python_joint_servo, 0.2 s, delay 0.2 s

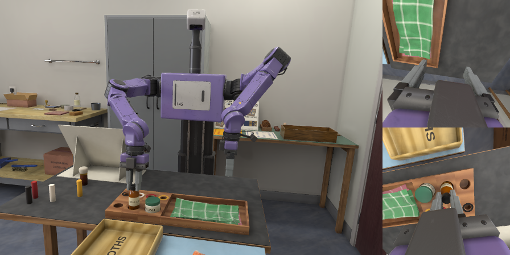R joints 91 17 65 63 -63 -73 65, 632 -110 112, 14 1 -99, 3 -100 0, 22. L joints 132 33 24 114 -51 -52 -26, 453 229 152, -1 0 -100, -100 -3 1, 94. Torso joints 831. Base. Camera 1502 260 533, -96 -18 -20, -19 98 3
right.servo_j([1.581, 0.297, 1.131, 1.098, -1.103, -1.276, 1.126])
right.gripper.move(0.022)
left.servo_j([2.297, 0.577, 0.412, 1.981, -0.889, -0.900, -0.455])
left.gripper.move(0.094)
torso.move(0.831)
base.move(0.000, 0.000, 0.000)

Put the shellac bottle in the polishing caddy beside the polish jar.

right.servo_j([1.582, 0.290, 1.127, 1.092, -1.101, -1.283, 1.130])
right.gripper.move(0.032)
